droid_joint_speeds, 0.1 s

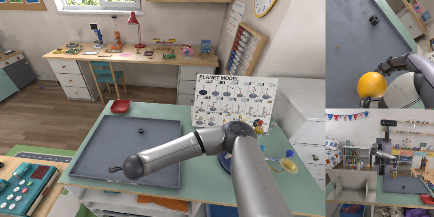R joints 93 22 70 116 -129 -89 120, 443 19 860, 0 0 -100, 94 -34 0, 41, tips 13 13 104, 20 66 105, 5 66 105, -8 34 51. Torso joints 756. Base. Head -8 41. Camera 135 -12 1437, 75 -10 -66, -14 -99 0

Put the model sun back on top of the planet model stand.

[0.45, 0.65, 0.10, 0.51, 0.27, 0.09, -0.42, 0.68, 0.000, 0.000, 0.000, 0.000, 0.000, 0.000, 0.000, 0.000, 0.000, 0.000, 0.000, -0.012, 0.000, 0.000, 0.000, 0.00, 0.00, 0.00]
